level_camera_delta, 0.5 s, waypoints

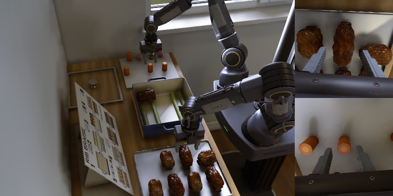R 19 1002 1360, 0 100 0, -98 0 -21, 45. L 161 1002 772, 0 100 0, 99 0 16, 69. Base. Camera 1946, 0 68 73, 100 0 0

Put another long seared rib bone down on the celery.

R500500500 L499531501500502500500 B500500500
